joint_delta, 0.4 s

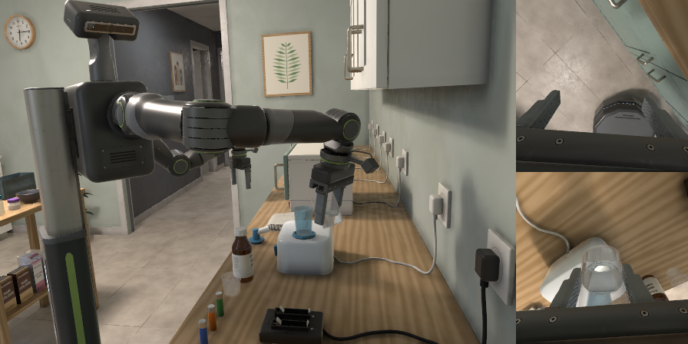R joints -4 87 85 -83 89 -111, 373 -602 153, -5 17 -98, -97 -25 0, 53. L joints 46 10 65 12 -110 7, 641 234 49, 0 0 -100, 0 -100 0, 110. Torso joints 740. Camera -233 -1252 432, 54 82 -19, 83 -55 -5

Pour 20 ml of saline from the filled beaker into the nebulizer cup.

R463545624415423588496
